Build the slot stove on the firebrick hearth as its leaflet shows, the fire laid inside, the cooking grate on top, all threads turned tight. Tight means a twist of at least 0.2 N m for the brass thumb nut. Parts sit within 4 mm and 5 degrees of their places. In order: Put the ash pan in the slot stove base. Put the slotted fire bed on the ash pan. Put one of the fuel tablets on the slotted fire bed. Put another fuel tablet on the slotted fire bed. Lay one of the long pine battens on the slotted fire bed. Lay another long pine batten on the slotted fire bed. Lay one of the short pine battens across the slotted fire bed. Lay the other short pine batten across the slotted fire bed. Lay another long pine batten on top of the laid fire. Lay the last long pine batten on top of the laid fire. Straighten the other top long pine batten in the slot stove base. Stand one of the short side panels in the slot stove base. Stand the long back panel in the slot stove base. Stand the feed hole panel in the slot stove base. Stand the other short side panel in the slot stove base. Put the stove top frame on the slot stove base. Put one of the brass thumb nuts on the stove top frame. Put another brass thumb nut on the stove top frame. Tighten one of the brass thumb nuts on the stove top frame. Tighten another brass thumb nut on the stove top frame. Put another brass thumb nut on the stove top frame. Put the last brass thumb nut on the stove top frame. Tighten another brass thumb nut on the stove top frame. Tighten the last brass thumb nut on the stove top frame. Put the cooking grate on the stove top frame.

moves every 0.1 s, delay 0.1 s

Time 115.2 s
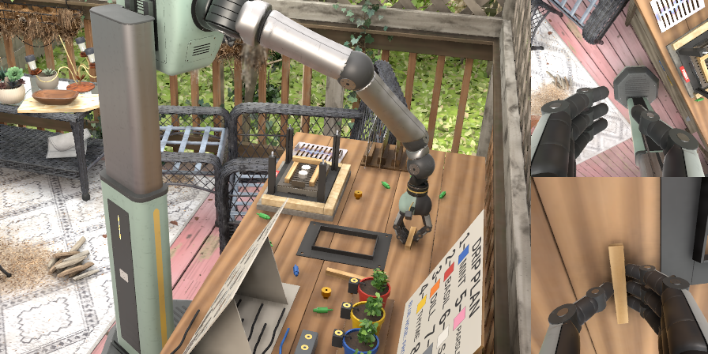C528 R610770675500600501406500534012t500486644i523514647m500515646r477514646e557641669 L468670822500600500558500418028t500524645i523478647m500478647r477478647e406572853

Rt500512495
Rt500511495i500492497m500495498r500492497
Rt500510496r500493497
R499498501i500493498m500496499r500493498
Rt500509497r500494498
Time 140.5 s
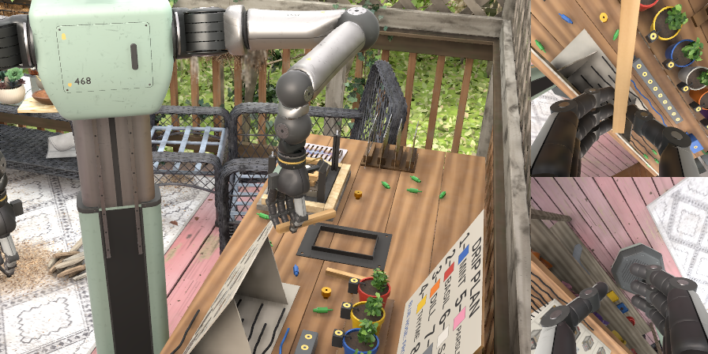C528 R365710550500600501430500572028t500476645i523522647m500522646r477522647e298610550 L516696573501600501551500414012t500516645i523486647m500486647r477486646e552604631

hold
Lt500493498i500505498
hold
hold
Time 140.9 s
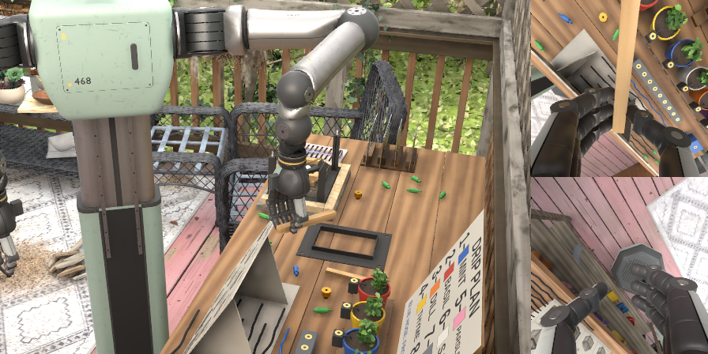C528 R365710550500600501430500572028t500476645i523522647m500522646r477522647e298610550 L516697572501600501551500414012t500516645i523486647m500486646r477486646e552604631

B499500503
B498502510
L500499502 B495504522
B492506534
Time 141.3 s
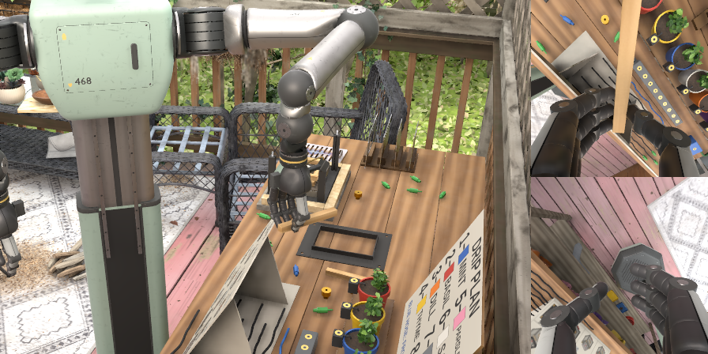C528 R367710550500600501429500570028t500476645i523522647m500522646r477522647e299610549 L518697575501600501552500415012t500516645i523487646m500487646r477486646e553604633

Lt500494498i500504499m500504499r500503499 B490507544
B488509554
Li500503499 B486511561
B484512569
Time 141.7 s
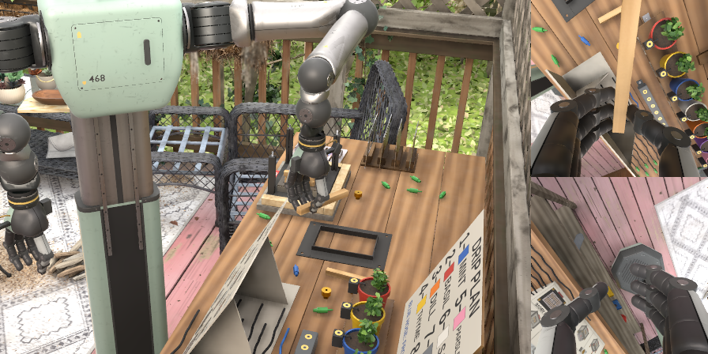C528 R387710551500600501418500557028t500476645i523522647m500522646r477522647e321610538 L531697602501600501566500425012t500516645i523487647m500486647r477486646e556604667

Lm500503499 B483512572
Lt500495498 B482512577
B482512578
Lr500502499 B482512579
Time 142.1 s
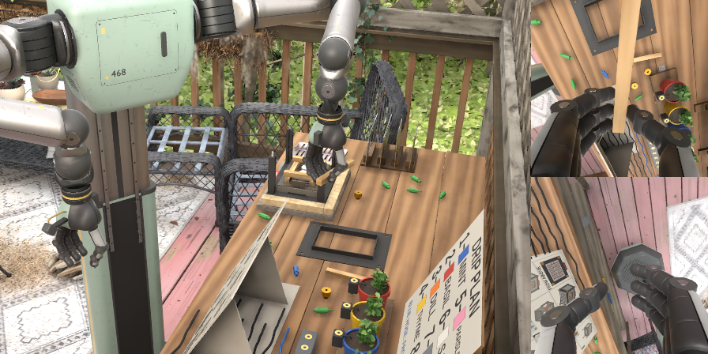C528 R409710557500600501408500540028t500476645i523522647m500522646r477522647e343610532 L541697635500600501579500439012t500516645i523486647m500486647r477486646e553604698

B483513577
B484512571
B485511566
R498500499 Lt500494498m500504499r500503499 B486509560
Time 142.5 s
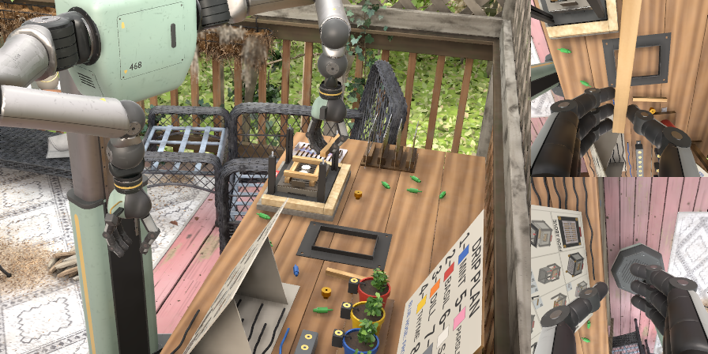C528 R435710571500600500401500516028t500476645i523522647m500522646r477522647e381610530 L544697679500600501592500461012t500516645i523486647m500486647r477486646e537604747

Lt500493498i500504499r500504499 B489508550
B491507541
B493505530
B496503518
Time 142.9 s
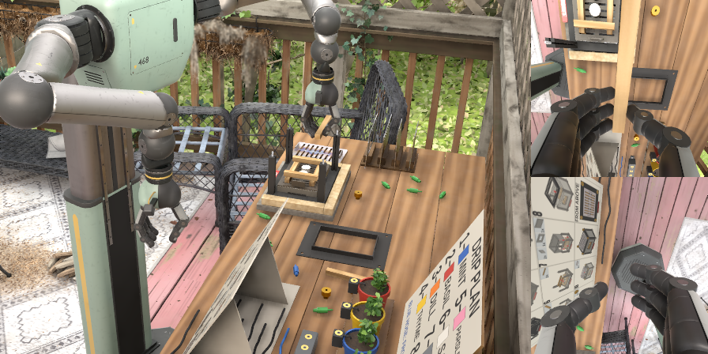C528 R445710579500600500400500504028t500476645i523522647m500522646r477522647e395610532 L540697700500600501596500472012t500516645i523486647m500486647r477486646e527604765

Lt500495498i500504498r500503499 B499502509
Li500503498r500502499 B500502508
Lt500496499m500503499 B499505516
Li500502499 B499508528
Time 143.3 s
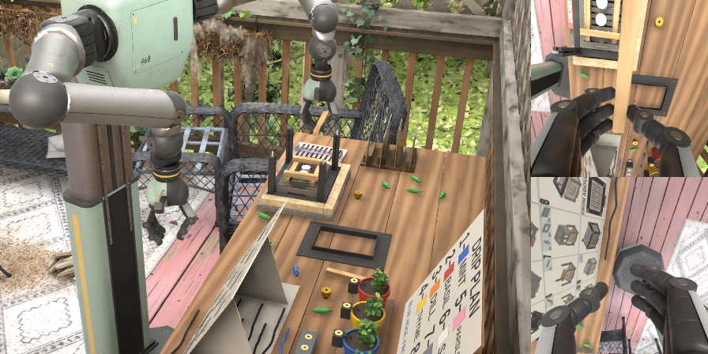C528 R449710581500600501400500501028t500476645i523522647m500522646r477522647e401610533 L540697705500600501597500475012t500516645i523487646m500487647r477486646e524604771

Lt500495498i500503499 B499511539
Lt500494498r500503499 B498514550
B497517559
Lm500504499 B497519567
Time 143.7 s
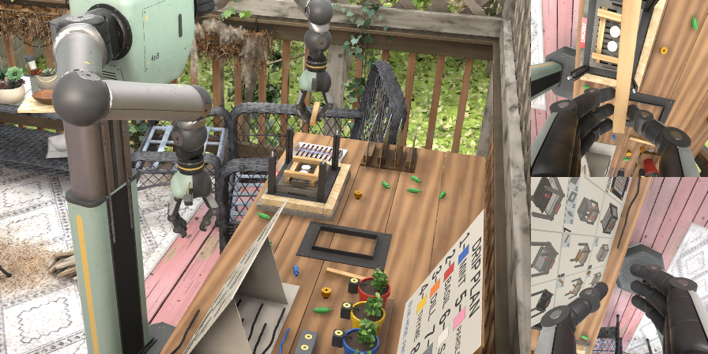C528 R465710595500600501401500485028t500476645i523522647m500522646r477522647e426610540 L536697731500600501600500490012t500517645i523487646m500486647r477486646e510604794

B497520571
B497521574
B496522578
B496522580
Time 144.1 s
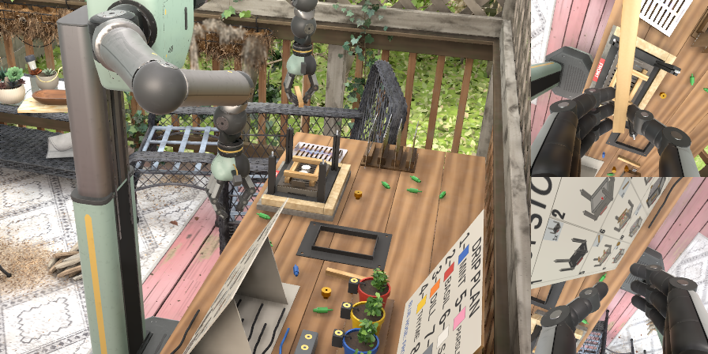C528 R486710619499600500407500464028t500476645i523522647m500522646r477522647e460610557 L525697767499600501599500513012t500517645i523487646m500487647r477486646e485604823

B496521576
B496521573
B497519567
B497517562
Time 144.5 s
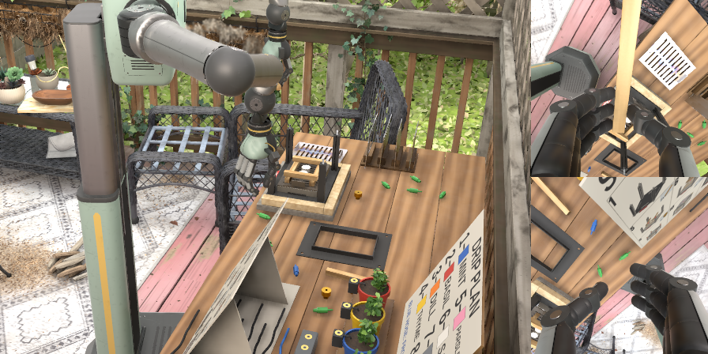C528 R500710647499600500417500444028t500476645i523522647m500522646r477522647e489610580 L505697800499600501594500535012t500517645i523487646m500487647r477486646e454604845

B498515553
B498513544
B499509534
B499506523
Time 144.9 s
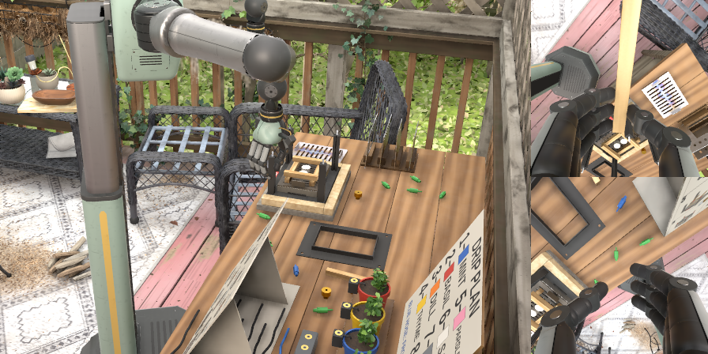C528 R506710664499600500425499434028t500476645i523522647m500522646r477522647e501610595 L491697817499600501589500546012t500517645i523487646m500487647r477486646e436604854

B500503511
hold
hold
hold
